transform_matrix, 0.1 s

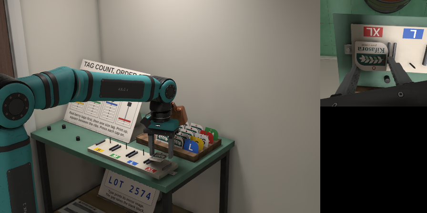R 578 22 49, -7 -7 -100, -44 90 -3, 58. Camera -355 -1072 786, 60 71 -37, 76 -65 -2
matrix: -0.897 -0.436 -0.070 0.578 -0.432 0.900 -0.066 0.022 0.091 -0.029 -0.995 0.049; gripper: 0.058

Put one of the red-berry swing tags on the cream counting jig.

matrix: -0.897 -0.436 -0.070 0.578 -0.431 0.900 -0.068 0.022 0.092 -0.030 -0.995 0.047; gripper: 0.055
